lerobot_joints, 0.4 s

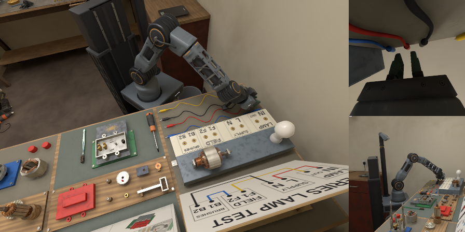R joints -8 28 100 76 37 75, 609 186 41, 45 65 -61, -82 58 1, 20. Torso joints 311. Base. Camera 677 -396 643, -42 40 -82, 76 65 -8
{"j1.pos": -7.8, "j2.pos": 28.3, "j3.pos": 99.7, "j4.pos": 76.2, "j5.pos": 37.1, "j6.pos": 74.7, "grip.pos": 21, "t1.pos": 311.2, "forward.pos": 0.0, "left.pos": 0.0, "turn_left.pos": 0.0}

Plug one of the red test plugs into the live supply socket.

{"j1.pos": -8.7, "j2.pos": 29.3, "j3.pos": 99.5, "j4.pos": 77.5, "j5.pos": 36.2, "j6.pos": 73.7, "grip.pos": 21, "t1.pos": 311.2, "forward.pos": 0.0, "left.pos": 0.0, "turn_left.pos": 0.0}
